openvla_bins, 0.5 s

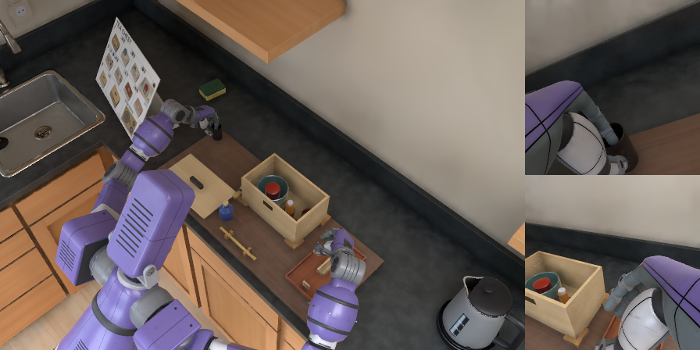R 169 199 1572, -48 22 85, 59 -64 50, 34, tips 15 22 125, 23 71 125, 7 72 125, -10 40 66. L -186 -170 2067, 24 61 76, -58 71 -39, 6, tips 15 -31 124, 15 -62 125, 6 -44 75, -10 -40 66. Base. Camera 1596, 1 -61 -79

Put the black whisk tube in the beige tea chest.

128 128 128 128 128 128 91 128 128 128 128 128 128 128 128 128 128 128 128 128 128 128 128 128 128 0 128 124 128 129 131 128 128 128 128 128 128 128 128 128 128
